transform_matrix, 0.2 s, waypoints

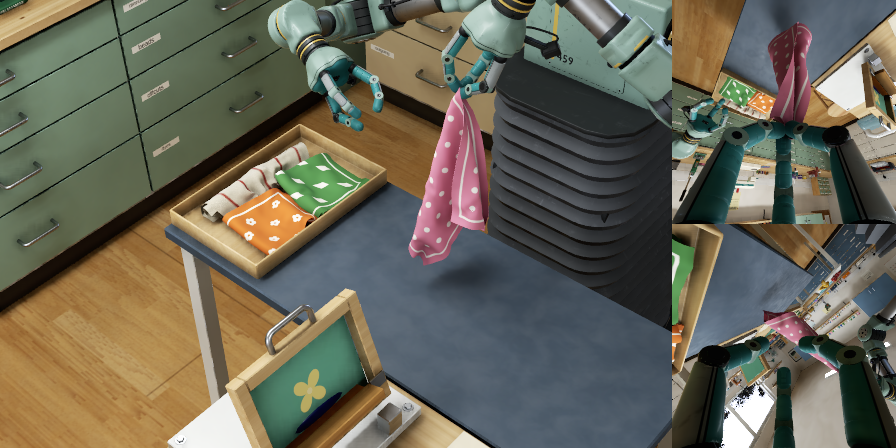R 428 -259 180, 21 91 -35, -15 38 91, 39, tips 0 -27 147, 24 14 147, -24 14 147. L 497 12 391, 28 -32 -91, 42 89 -18, 0, tips 0 9 144, 6 -3 142, -5 -4 143. Base. Camera 1591 826 1324, -53 -53 -66, -68 73 -5
right matrix: -0.968 -0.145 0.206 0.428 0.138 0.380 0.915 -0.259 -0.211 0.913 -0.348 0.180; gripper: 0.039; thumb: 0.000 -0.027 0.147; index: 0.024 0.014 0.147; middle: -0.024 0.014 0.147
left matrix: -0.865 0.420 0.276 0.497 0.330 0.889 -0.318 0.012 -0.379 -0.183 -0.907 0.391; gripper: 0.000; thumb: 0.000 0.009 0.144; index: 0.006 -0.003 0.142; middle: -0.005 -0.004 0.143
base: 0.000 0.000 0.000

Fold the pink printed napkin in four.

right matrix: -0.968 -0.145 0.206 0.428 0.137 0.383 0.914 -0.258 -0.211 0.912 -0.351 0.180; index: 0.025 0.014 0.147; middle: -0.024 0.014 0.146
left matrix: -0.774 0.570 0.277 0.498 0.487 0.814 -0.317 0.008 -0.406 -0.111 -0.907 0.391; thumb: 0.000 -0.002 0.138; index: -0.005 0.003 0.135; middle: 0.007 0.004 0.134
